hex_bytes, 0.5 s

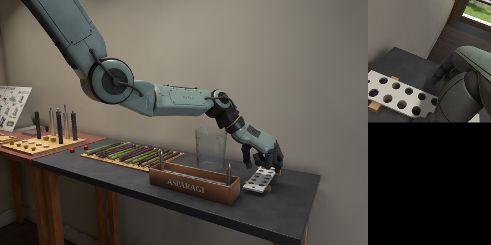R 255 302 827, 19 94 28, 86 -2 -52, 46, tips 20 12 148, 20 101 150, 8 53 90, -13 48 80. Base. Camera 354, 0 18 98, 100 0 0

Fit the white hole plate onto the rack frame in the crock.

804803921800800800999800800800800800800800800800800800800800800800
